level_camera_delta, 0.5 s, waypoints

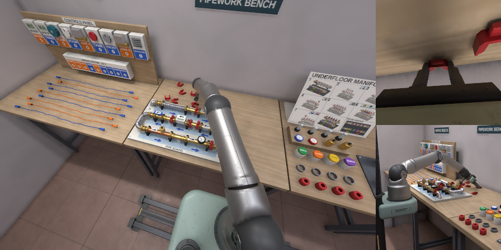R 136 689 828, 32 71 63, -89 0 46, 39. Base. Camera 707, 0 81 59, 100 0 0

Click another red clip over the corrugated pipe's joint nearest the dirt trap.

R497462494499502504490
